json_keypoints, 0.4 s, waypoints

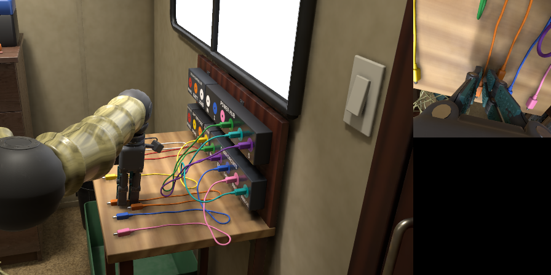R 461 -422 780, -8 2 -100, -39 -92 1, 12. Camera -18 -1250 1366, 60 69 -41, 76 -65 4
{"arm": {"points": [470.8, -424.4, 899.9, 467.6, -406.7, 780.1, 454.8, -436.5, 780.5]}}

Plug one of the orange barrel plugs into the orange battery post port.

{"arm": {"points": [470.8, -424.9, 905.4, 465.3, -413.0, 785.7, 457.4, -431.4, 785.9]}}
